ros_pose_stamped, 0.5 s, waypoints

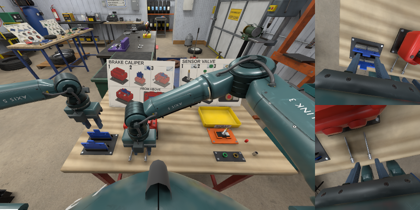R 308 62 974, -5 0 -100, -1 -100 0, 42. L 402 281 1019, -1 0 -100, -1 -100 0, 42. Base. Camera 112 0 1411, 74 0 -68, 1 -100 0
right_pose: {position: {x: 0.3076, y: 0.0616, z: 0.9740}, orientation: {x: 1.000, y: -0.003, z: -0.027, w: 0.001}}
right_gripper: {position: 0.0423}
left_pose: {position: {x: 0.4024, y: 0.2811, z: 1.0186}, orientation: {x: 1.000, y: -0.004, z: -0.004, w: 0.000}}
left_gripper: {position: 0.0423}
base: {forward: 0.0000, left: 0.0000, turn_left: 0.000}

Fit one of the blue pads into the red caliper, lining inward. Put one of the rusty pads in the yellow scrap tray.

right_pose: {position: {x: 0.3904, y: 0.0845, z: 1.0565}, orientation: {x: 1.000, y: -0.003, z: -0.028, w: 0.003}}
left_pose: {position: {x: 0.4025, y: 0.2816, z: 1.0190}, orientation: {x: 1.000, y: 0.001, z: 0.000, w: 0.000}}
base: {forward: -0.0001, left: 0.0002, turn_left: 0.000}
